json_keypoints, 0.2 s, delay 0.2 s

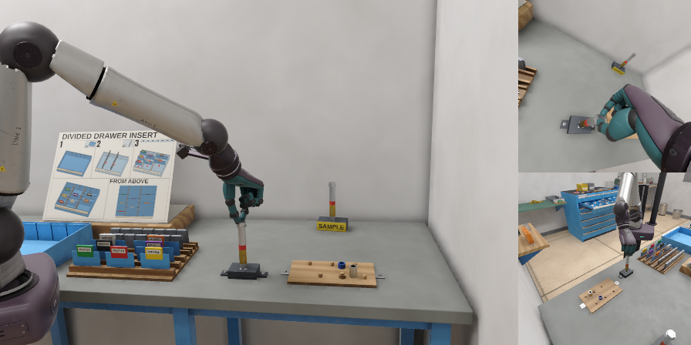R 567 36 147, 0 -1 -100, 82 58 -1, 0, tips 15 34 122, 16 56 122, 6 44 72, -10 40 64, -21 39 58. Base. Camera 247 -913 473, 36 91 -21, 93 -37 -4
{"arm": {"points": [567.6, 36.7, 266.9, 559.1, 29.8, 147.0, 575.7, 41.5, 146.8], "thumb": [15.4, 34.5, 121.6], "index": [16.5, 55.9, 122.0], "middle": [6.1, 43.7, 71.8], "ring": [-9.7, 40.2, 63.7], "little": [-20.9, 38.9, 57.6]}, "base": [0.0, 0.0, 0.000]}

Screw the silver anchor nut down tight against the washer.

{"arm": {"points": [568.3, 34.7, 262.3, 560.6, 16.2, 142.4, 575.8, 52.8, 142.3], "thumb": [15.0, 24.8, 124.8], "index": [14.6, 74.2, 126.5], "middle": [6.0, 43.7, 74.4], "ring": [-9.8, 40.2, 66.4], "little": [-20.7, 38.9, 59.3]}, "base": [-0.1, 0.3, 0.000]}
